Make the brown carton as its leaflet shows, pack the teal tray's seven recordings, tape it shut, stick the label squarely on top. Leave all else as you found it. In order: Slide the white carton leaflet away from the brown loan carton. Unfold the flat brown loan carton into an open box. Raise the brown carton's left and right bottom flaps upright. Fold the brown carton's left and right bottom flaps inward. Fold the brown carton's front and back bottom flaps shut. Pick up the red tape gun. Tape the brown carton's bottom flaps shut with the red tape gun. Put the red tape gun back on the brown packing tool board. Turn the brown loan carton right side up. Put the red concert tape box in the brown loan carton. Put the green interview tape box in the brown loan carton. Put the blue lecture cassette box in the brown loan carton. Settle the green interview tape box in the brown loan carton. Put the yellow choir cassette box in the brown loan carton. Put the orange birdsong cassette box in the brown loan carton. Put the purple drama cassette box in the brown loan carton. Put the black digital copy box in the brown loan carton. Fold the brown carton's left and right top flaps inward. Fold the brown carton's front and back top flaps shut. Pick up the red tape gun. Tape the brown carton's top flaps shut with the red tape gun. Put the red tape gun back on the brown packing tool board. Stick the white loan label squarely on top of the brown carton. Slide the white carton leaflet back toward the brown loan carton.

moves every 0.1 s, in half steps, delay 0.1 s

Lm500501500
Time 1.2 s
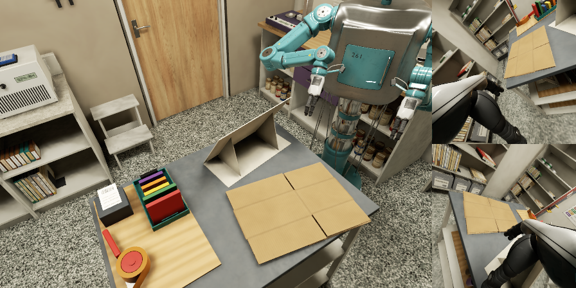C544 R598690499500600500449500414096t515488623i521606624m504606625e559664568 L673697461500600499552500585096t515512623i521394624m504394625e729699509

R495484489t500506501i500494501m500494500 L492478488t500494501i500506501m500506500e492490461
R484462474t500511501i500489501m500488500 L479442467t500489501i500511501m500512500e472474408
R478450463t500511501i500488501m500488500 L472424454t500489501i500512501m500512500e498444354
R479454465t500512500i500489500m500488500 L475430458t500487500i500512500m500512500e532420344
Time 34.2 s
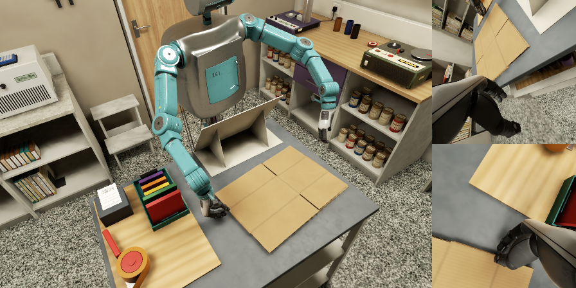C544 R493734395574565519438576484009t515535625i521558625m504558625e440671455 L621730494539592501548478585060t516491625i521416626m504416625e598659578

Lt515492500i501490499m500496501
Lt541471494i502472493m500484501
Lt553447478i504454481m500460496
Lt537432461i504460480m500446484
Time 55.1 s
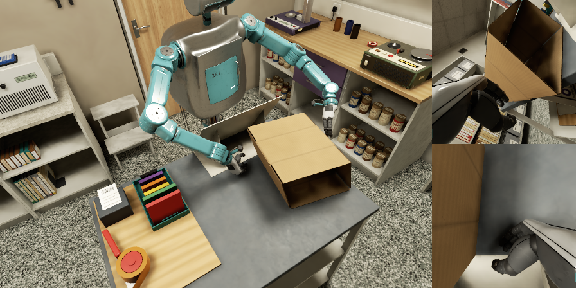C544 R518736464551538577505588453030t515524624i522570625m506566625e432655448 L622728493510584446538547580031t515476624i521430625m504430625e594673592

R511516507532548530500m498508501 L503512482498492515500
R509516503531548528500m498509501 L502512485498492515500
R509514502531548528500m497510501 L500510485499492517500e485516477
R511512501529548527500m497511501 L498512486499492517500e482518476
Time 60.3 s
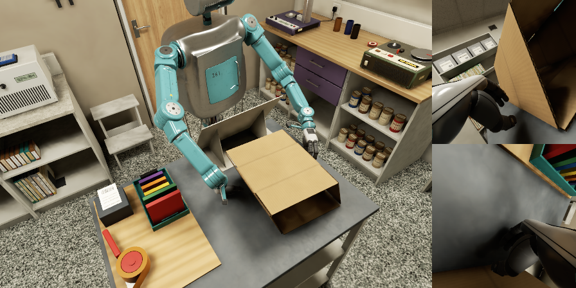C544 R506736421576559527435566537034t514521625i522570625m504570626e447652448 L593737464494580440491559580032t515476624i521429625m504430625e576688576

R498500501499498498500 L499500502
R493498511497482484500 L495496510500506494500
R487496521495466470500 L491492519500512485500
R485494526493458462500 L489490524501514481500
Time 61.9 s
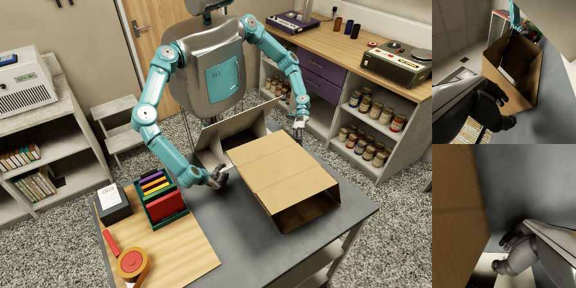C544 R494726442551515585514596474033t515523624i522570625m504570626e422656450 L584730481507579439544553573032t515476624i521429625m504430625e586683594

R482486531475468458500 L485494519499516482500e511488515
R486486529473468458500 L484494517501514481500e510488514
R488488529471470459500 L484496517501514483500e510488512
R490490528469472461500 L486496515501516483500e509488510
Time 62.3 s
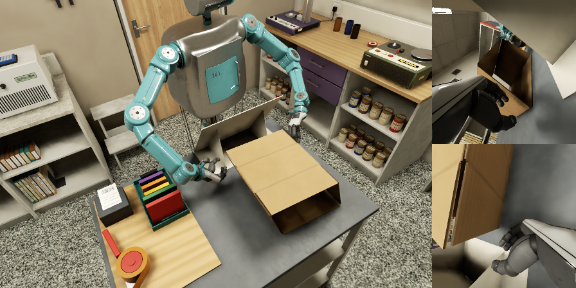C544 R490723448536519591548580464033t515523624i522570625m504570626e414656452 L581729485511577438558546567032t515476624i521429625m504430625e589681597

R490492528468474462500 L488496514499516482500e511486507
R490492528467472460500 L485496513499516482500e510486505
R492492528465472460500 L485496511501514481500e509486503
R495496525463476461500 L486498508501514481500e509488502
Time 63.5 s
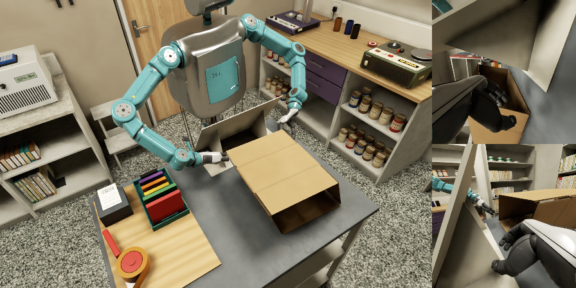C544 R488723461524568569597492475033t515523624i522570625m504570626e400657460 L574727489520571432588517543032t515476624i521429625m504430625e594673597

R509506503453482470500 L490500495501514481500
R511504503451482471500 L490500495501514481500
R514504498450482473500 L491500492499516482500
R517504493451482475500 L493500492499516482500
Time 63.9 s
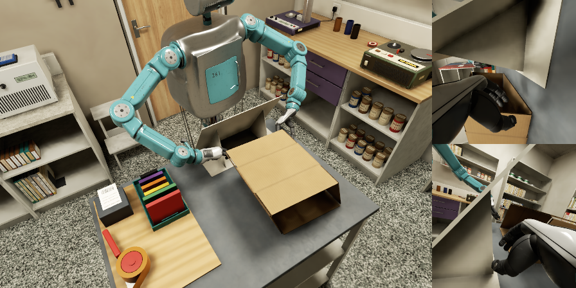C544 R491725460533584544593464498033t515523624i522570625m504570626e398658462 L572727488522567430594503533032t515476624i521429625m504430625e596670594

R518504490451482475500 L493500490501514481500
R518504490449484476500e494526516 L495500489501514481500
R517504488449484476500e492530521 L495500489501514481500
R517502487447484478500e494524516 L495502489501514481500
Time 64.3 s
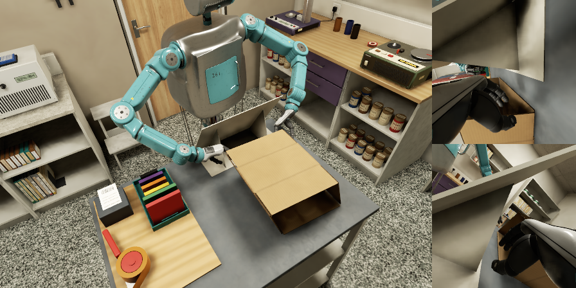C544 R495726457544588517584453525033t515523624i522570625m504570626e397661464 L570727486524564427597490522032t515476624i521429625m504430625e596669590

R518498484447486478500e498516509 L496502487499514482500
R519498482446486481500 L498502486499514482500
R519496482446486481500 L498502486501514481500
R519496482447486483500 L497500484501514481500
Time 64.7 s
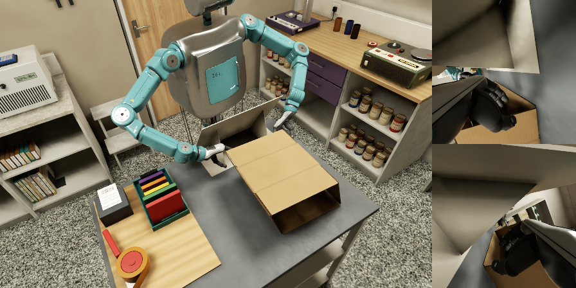C544 R500725453557582489574456552033t515523624i522570625m504570626e396665466 L569727483524560424596477513032t515476624i521429625m504430625e596669586

R519498482449486484500 L498500486501514481500
R513500488467492489500 L497500490
R505500496
R500498500498500499500 L500500500500500500500
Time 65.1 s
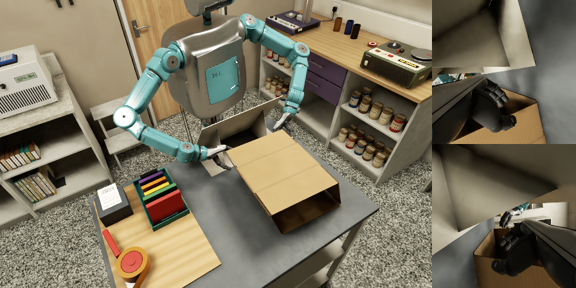C544 R503725449565570472565467568033t515523624i522570625m504570626e397670469 L569727480525558422594467505032t515476624i521429625m504430625e596667582

R500500500
hold
R506504492501500502500 L503500491
R516508478 L511500476498500501500
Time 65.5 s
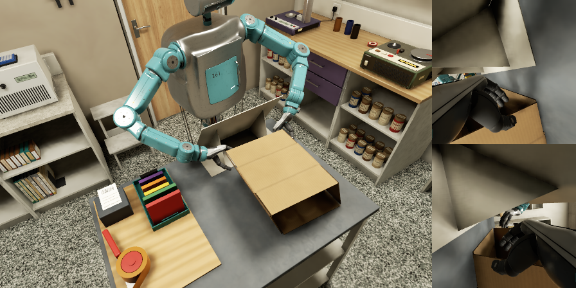C544 R503724449565570472565467568033t515523624i522570625m504570626e397670469 L569727480525558422594467505032t515476624i521429625m504430625e596667582

R527512465 L518500461499500502500
R530514460499500502500 L520502456499500502500
R522510468 L515500466499500502500
R510504484 L506500484
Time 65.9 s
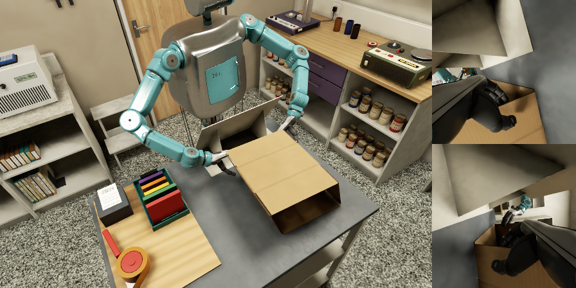C544 R508727442565571472565468569033t515523624i522570625m504570626e403674467 L573727472524557422595468505032t515476624i521429625m504430625e593668577

hold
hold
Rt500504500i500495500m500494500 Lt500496500i500504500m500505500
hold
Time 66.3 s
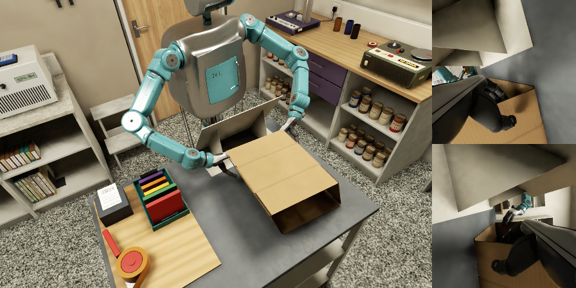C544 R509727441564571471566468569033t515523624i522570625m504570626e405674466 L573727471523557422595469506032t515476624i521429625m504430625e593669575

Rt500504500i500495500m500494500 Li500504500m500505500
Rt500504500i500495500m500494500 Lt500497500i500504500m500505500
Rt500504500i500495500m500494500 Lt500497500i500504500m500505500
Rt500504500i500495500m500494500 Lt500497500i500504500m500505500
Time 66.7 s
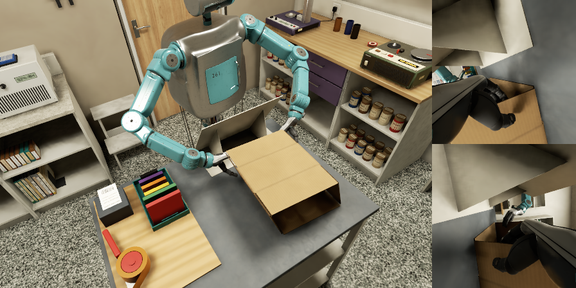C544 R509727441564571471566468569020t515528624i522563626m504562626e405674466 L573727471524557422595469506021t515472624i521435625m504437625e593669575

Rt500504500i500495500m500494499 Lt500497500i500504500m500505500
Rt500504500i500495500m500494499 Lt500497500i500504500m500505500
Rt500504500i500494500m500495500 Lt500496500i500504500m500505500
Rt500504500i500494500m500496500 Li500504500m500505500
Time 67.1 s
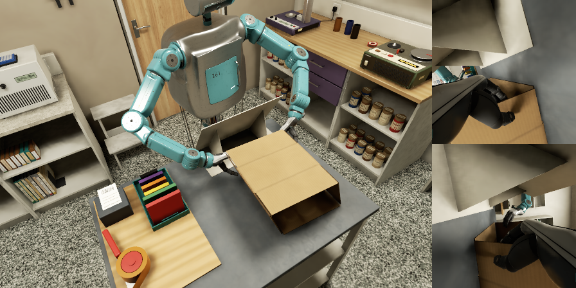C544 R509727441564571471566468569009t515532624i522558626m504555625e405674466 L573727471524557422595469506013t516469624i521439625m504442625e593669575

Rt500504500i499494500m500497500 Lt499496500i500504500m500505500
Rt500501500i499497499m499500500 Lt499496500i500505500m500504500
Rt500505498i499496498m500499499 Lt500496500i500505500
Rt501510497i499493497m500498499 Lt500496500i500505500m500501500
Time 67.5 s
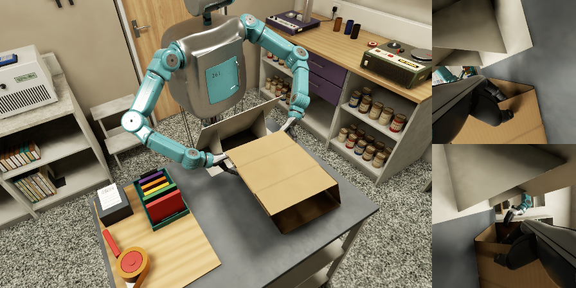C544 R509727441564571471566468569003t515535625i521553626m504552625e405674466 L573727471524557422595469506002t515464624i521445625m504448626e593669575

Rt501513495i499491496m500496498 Lt500498499i500501499m500502499
Rt501512496 Lt501493497i499504498m500503498
Ri500490496 Lt501488495i499507496m500505497
Lt501488496
L500500500
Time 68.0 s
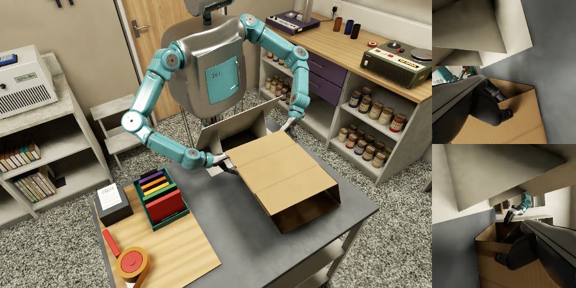C544 R509727441564571471566468568000t516537624i521553625m504549624e405674466 L573727471524557422595469506000t515462623i521447625m504449625e593669575

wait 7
Rt499511496
hold
hold
R504482501492498515500e502458472 L502484499494500514500
R506462500488498529500 L504466499487500527500
R507444496486500531500 L508450498486500529500
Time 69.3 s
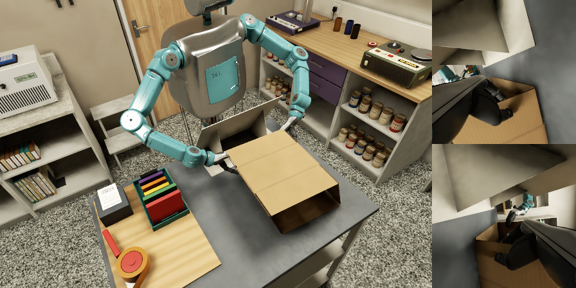C544 R509725441560574469567475570000t516537624i522553626m504549624e405672465 L573725471520557420597475507000t515462624i521447624m504449625e592670576

R505438496491500526500 L507442496491500526500
R504428493495500518500 L506430494496500520500
R505422490498500515500 L506422492498500515500e517472501
R507418489500498513500 L506420492499500511500e520466496
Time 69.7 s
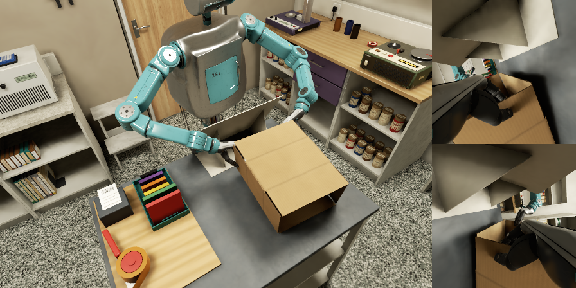C544 R510712439547581465570490571000t516537624i522553626m504549624e406658457 L574712470511555417599492508000t515462624i521447624m504449625e593670579

R509418489502498512500 L506422492499500511500e516468497
R507420489502498512500 L505422490500500513500e513468494
R509420489503498511500 L505420490502498512500t499490497
R511420486507498508500 L507420489507498510500
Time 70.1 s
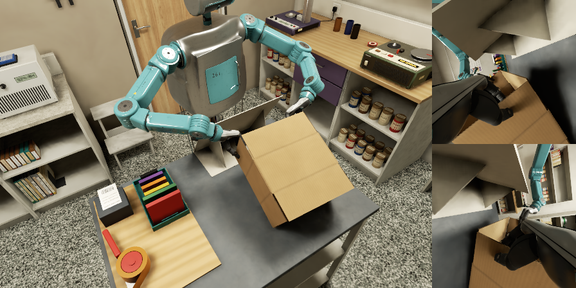C544 R511697437540585466570496571000t516537624i522553625m504549624e408651453 L575698468507555417600499508000t516462624i521447624m504449625e596663579

R511420482511498507500 L507420488511498507500
R511420480513498509500t498511496 L508420485512498507500
R511422480513498509500 L508422485513498509500
R513428479516496510500 L508424485516498512500e502446466
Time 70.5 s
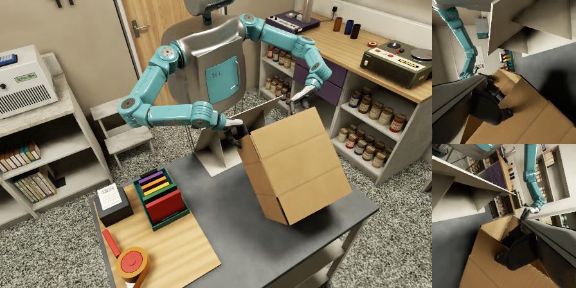C544 R513679434534590474569494572000t516537624i522553625m504549624e415648450 L576680466505562422599506510000t516462624i521447624m504449625e598654574

R514434477521496513500e563468479 L508430485521496513500
R515438474524494518500e576466481 L509436483524494518500t498489496i500506498m501505497
R515446473527494521500e586468487 L509442483527494521500
R516466476530494522500e591470491 L508460485530494522500
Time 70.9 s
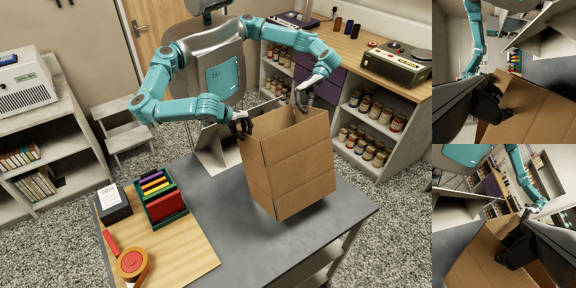C544 R515666429526596489568490573000t516536624i522552625m504549624e427642446 L578666463499574433598515515000t516462624i521447625m505449625e598644567

R515484479532494522500 L507482488531496520500
R511496480532496522500t497512496 L507496488533496519500
R509502483529496520500 L505500490531496520500
R505504490519498513500 L503500495521498513500
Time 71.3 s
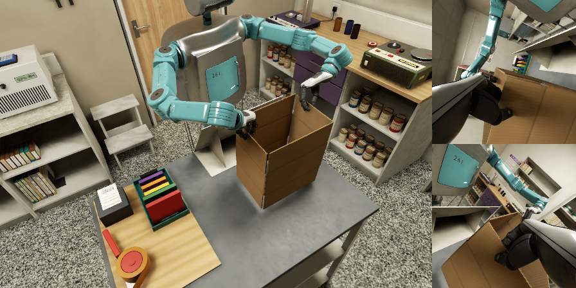C544 R517662426511599513567483572000t516537624i522553626m504548624e446636445 L579663461489587451594525523000t515461624i521447625m505449625e592637555

hold
hold
hold
hold
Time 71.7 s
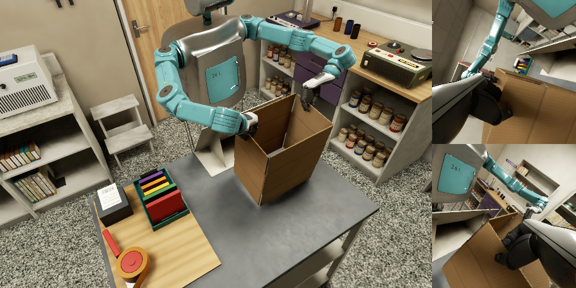C544 R517663425507598519567482572000t515537624i522553626m504548624e454634446 L579663461486589457593527525000t515461624i521447625m505449625e588635550

R503498495490500495500 L503500495492498494500
R504496493483498491500 L504498493483498491500
R504494493479498487500 L506496492478500488500
R504496493480500489500 L506498492480500489500
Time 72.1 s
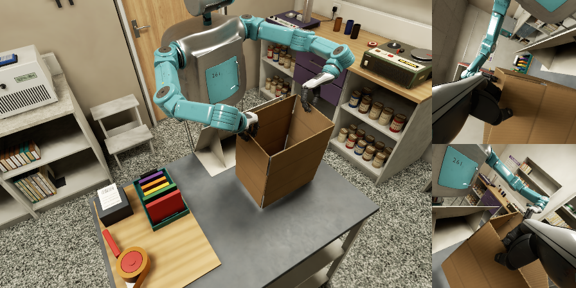C544 R518662424511599511566485573000t515537624i522553626m504549624e452635446 L580662459490586450594524524000t515461624i521447625m505449625e590636552

R505498494488500493500 L504498493488500493500
hold
hold
hold
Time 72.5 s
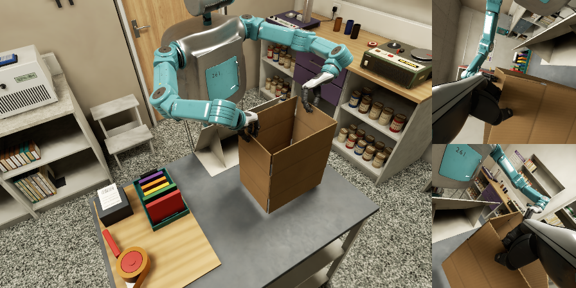C544 R519662423515599504566488574000t515537624i522553626m504549624e448635445 L581662458494582444595522522000t515462624i521447625m505449625e591637555

R492514515 L492514515
R485528526 L485528526
R490530516 L492532515
R501524498t497508497i499492497 L501524498t498493497i500505498m500504498
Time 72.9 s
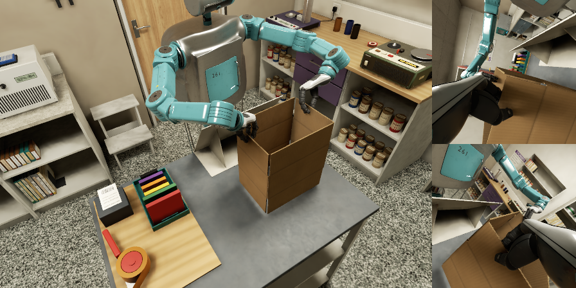C544 R517666426515599504566488574000t515537624i522553626m504549624e444638445 L579666461494582444595522522000t515461624i521447625m505448625e594640558

R505516490t499503499i500497499m500499500 L505514490t499498499i500502499m500502499
Rt500499500i500501500m500501500 Lt500501500i500499500m500499500
Rt500499500i500502500m500502500 Lt500501500i500498500m500498500
Rt500498500i500502500m500503500 Lt500501500i500498500m500498500
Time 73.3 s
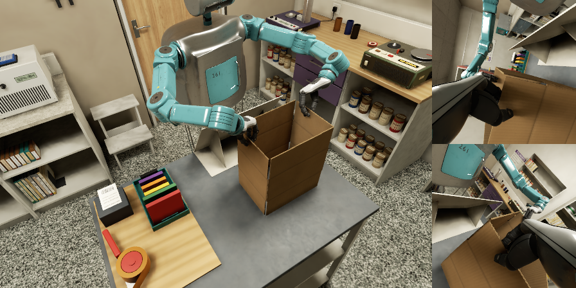C544 R518668425515599504566487574002t516535624i522554626m504549624e445639445 L580668460494582444595522522001t516463624i521446625m505447625e593641557

Rt500498500i500502500m500503500 Lt500502500i500497500m500498500
Rt500495500i500507500m500508501 Lt500506500i500494500m500493500
Rt500492500i500510500m500513501 Lt500509500i500491500m500489500
Rt500494500 Lt500506500
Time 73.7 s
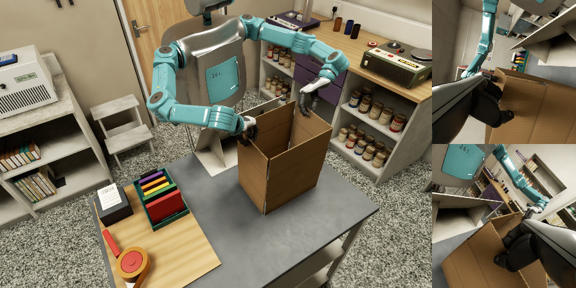C544 R518668425515599504566487574011t515531624i522559626m504555624e445639445 L580668460494582444595522522010t515467624i521441625m505442625e593641557

Rt500498501m500507501
Lm499498500
Rt500501500 Lt500500501
Ri499500500
hold
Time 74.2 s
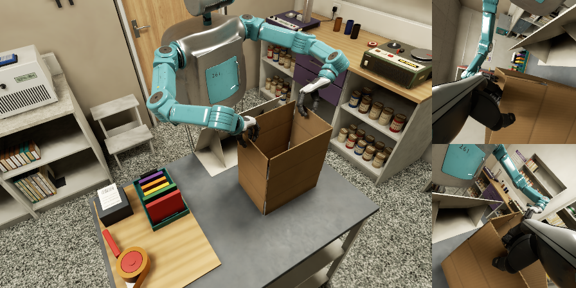C544 R518668425515599504566487574022t515528625i522565626m504565625e445639445 L580668460494582444595522522021t515472624i521435625m504435625e593641557

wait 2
R498494501t500499500i500501500m500502500 L501496502t500501500i500499501m500499500
R493470498501502498500 L501474516501502498500e511480515
R488442495503504495500 L502450533503504495500e518466526
R486428496502504493500 L502436541503504495500e520462532
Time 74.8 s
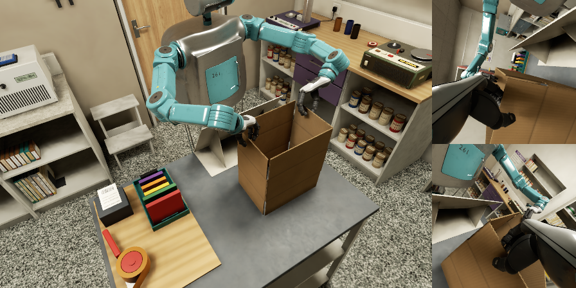C544 R517666424515599504566487574024t515527624i521566626m504566625e444639445 L580667461494583444595521521023t515472625i522434626m504434625e594640559

R487430498503504495500 L503440539503504495500
R491456498 L503462524
R498482499502500499500
R499498498
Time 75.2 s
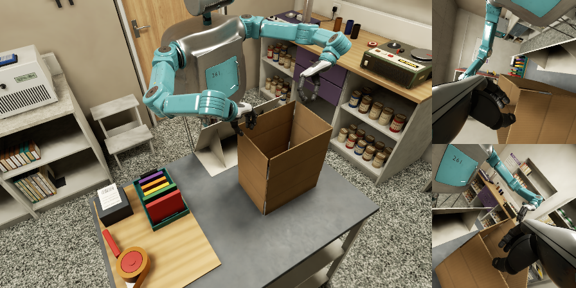C544 R515653424519598505567483572025t515527624i521566626m504567625e443633445 L580655469496584445596518520023t515473625i522434626m504434625e597634564

hold
hold
R484474490 L523466514500498500500t500494500i500507500m500505500
R471450481500504500500t500503500i500496500m500497500 L545438526501492502500
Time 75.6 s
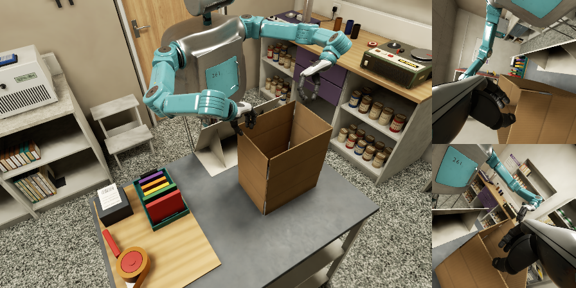C544 R515652424519598506567483572025t515527624i521566626m504567625e443633445 L580655469495584446596518519023t515473625i522434626m504434625e597634564

R480450483500514500500t500505500i500494500m500495500 L554444532504476507500t500494500i500507500m500505500
R502470491501526502500t500505500i500493500m500495500e481482499 L547476530508462512500i500503500
R524488495503536503500t500504500i500494500m500495500 L541498525510454514500t500495498i499505498m500502499
R535502500503538503500t500504500m500495500 L536504523508450514500t500498500i500501500m500502500e520494561
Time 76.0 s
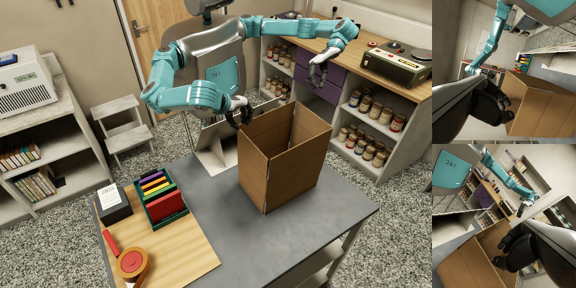C544 R512644421519598504574483565016t515531624i521561626m504562625e441629445 L590646474500585448591521534010t515466625i522442626m504439625e600630570

R539508503502540501500t500504500 L536504523508450514500t500497499i500502499m500501500e517486562
R539508503502540501500t500503499i500497498m500499499 L536504523509450516500t500494498i500504498m500502499e512488555
R539510503502540501500t500501500i500500499m500499500 L536506523509452516500t499500500i500499500m500502500e510490545
R540508502502538501500t499501500 L535504521509452516500
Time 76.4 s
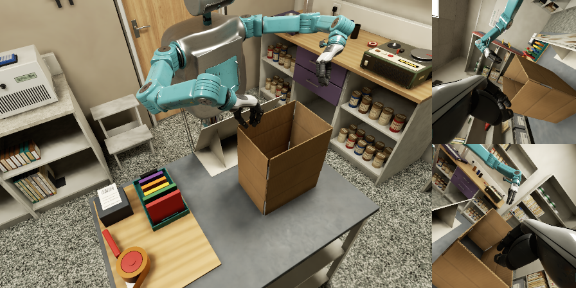C544 R519645421517598501589484542007t516536624i521556625m504558625e438630445 L598647479508589455571527566003t516462623i521445624m504441625e604628582

R539508503502538501500 L536506523510450514500t500503501
R539506503503540503500 L536504523508450514500
R539508503502540501500 L536504523508450514500
R541508504502538501500 L537504520509450516500
